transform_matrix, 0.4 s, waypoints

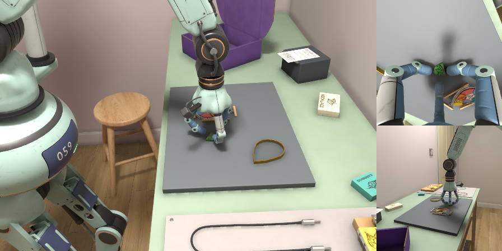R 431 121 30, 0 0 -100, -51 86 0, 33, tips 0 -24 133, 21 12 133, -21 12 133. Base. Camera 559 -568 570, -22 78 -59, 97 23 -6
matrix: -0.862 -0.506 0.002 0.431 -0.506 0.862 0.004 0.121 -0.003 0.003 -1.000 0.030; gripper: 0.033; thumb: 0.000 -0.024 0.133; index: 0.021 0.012 0.133; middle: -0.021 0.012 0.133
base: 0.000 0.000 0.000

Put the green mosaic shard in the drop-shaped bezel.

matrix: -0.863 -0.505 0.004 0.431 -0.505 0.863 0.004 0.121 -0.006 0.002 -1.000 0.015; index: 0.021 0.013 0.133; middle: -0.021 0.012 0.132
